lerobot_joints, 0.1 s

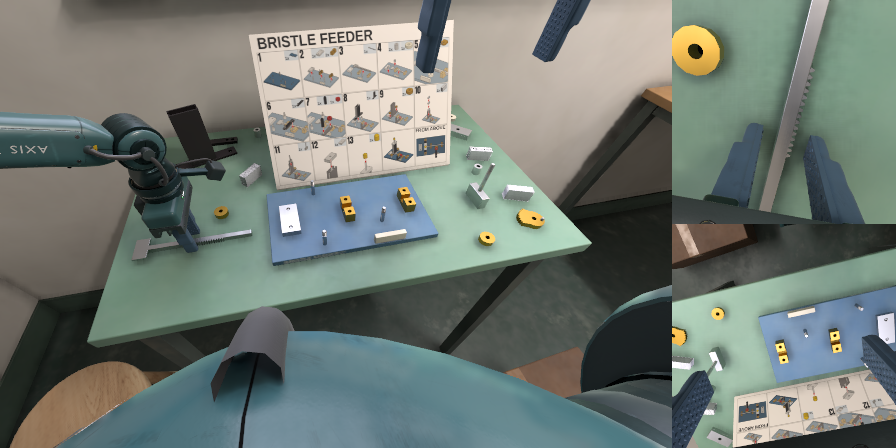R joints 150 46 -117 105 -47 99 -127, 359 -212 1157, 0 0 -100, 0 100 0, 110. L joints 105 32 -126 93 -77 62 -37, 488 180 820, -1 1 -100, -100 0 1, 32. Torso joints 333. Base. Head -12 50. Camera 105 -16 1257, 63 -13 -77, -21 -98 0
{"right_j1.pos": 150.4, "right_j2.pos": 45.8, "right_j3.pos": -116.6, "right_j4.pos": 105.4, "right_j5.pos": -47.0, "right_j6.pos": 99.4, "right_j7.pos": -126.7, "right_grip.pos": 100, "left_j1.pos": 104.7, "left_j2.pos": 32.3, "left_j3.pos": -126.3, "left_j4.pos": 92.8, "left_j5.pos": -77.4, "left_j6.pos": 62.2, "left_j7.pos": -36.6, "left_grip.pos": 29, "t1.pos": 333.5, "forward.pos": 0.0, "left.pos": 0.0, "turn_left.pos": 0.0, "pan.pos": -12.1, "tilt.pos": 49.9}

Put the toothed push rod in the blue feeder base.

{"right_j1.pos": 150.3, "right_j2.pos": 45.8, "right_j3.pos": -116.7, "right_j4.pos": 105.4, "right_j5.pos": -47.0, "right_j6.pos": 99.4, "right_j7.pos": -126.8, "right_grip.pos": 100, "left_j1.pos": 104.1, "left_j2.pos": 32.2, "left_j3.pos": -126.4, "left_j4.pos": 92.6, "left_j5.pos": -77.8, "left_j6.pos": 61.7, "left_j7.pos": -36.8, "left_grip.pos": 29, "t1.pos": 333.5, "forward.pos": -0.1, "left.pos": 0.1, "turn_left.pos": 0.0, "pan.pos": -12.1, "tilt.pos": 49.9}
